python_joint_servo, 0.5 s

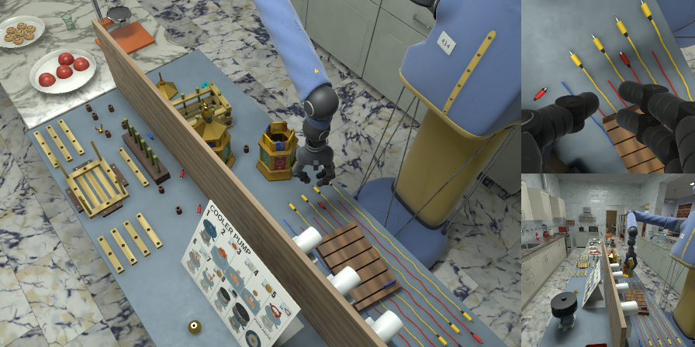R joints 105 24 -116 117 -65 7 33, 622 -33 1015, -7 3 -100, -84 53 7, 17, tips 0 -21 176, 15 19 178, -15 19 178. Torso joints 819. Base. Camera 1184 537 2202, -30 -47 -83, -85 53 0
arm.servo_j([1.824, 0.413, -2.018, 2.035, -1.140, 0.121, 0.576])
arm.gripper.move(0.017)
arm.move_thumb(0.000, -0.021, 0.176)
arm.move_index(0.015, 0.019, 0.178)
arm.move_middle(-0.015, 0.019, 0.178)
torso.move(0.819)
base.move(0.000, 0.000, 0.000)

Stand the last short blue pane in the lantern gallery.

arm.servo_j([1.708, 0.194, -1.930, 1.927, -1.153, 0.037, 1.213])
